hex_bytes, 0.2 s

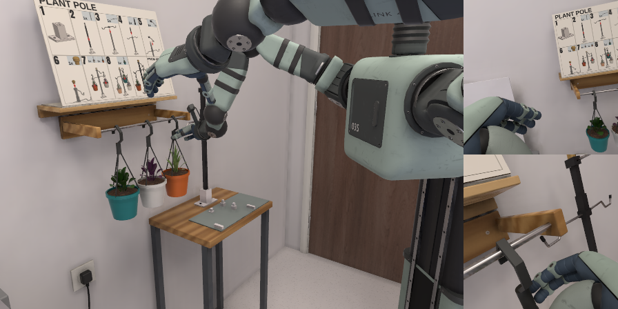R -198 244 1165, -91 38 16, 17 0 98, 20, tips 13 22 105, 20 55 106, 6 54 106, -8 34 55. L -83 45 588, -3 72 70, 95 24 -20, 81, tips 13 10 103, 18 -89 104, 3 -89 105, -11 -90 102. Base. Camera 1333, 0 26 97, 100 1 0

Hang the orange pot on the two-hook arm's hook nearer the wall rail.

80080B828800800800DB68018288018007D18018027D3801800800800800800800800800800000800800800800800800800800800800800800800800800
